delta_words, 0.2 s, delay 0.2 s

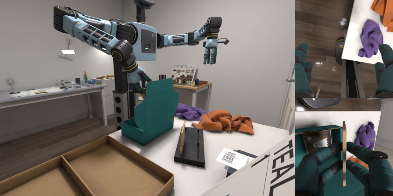R -13 142 679, 39 82 42, 55 -57 61, 0, tips 19 -7 130, 19 8 131, -19 8 130, -19 -7 130. L 391 11 915, 0 100 0, -52 0 -86, 112, tips 19 66 131, 19 -66 131, -19 -66 131, -19 66 131. Base. Camera 331, 0 25 97, 100 1 0

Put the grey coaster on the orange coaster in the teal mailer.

R right 17 down 16 near 9t500511494i500482490m500483490r500517491 L right 0 B500500500
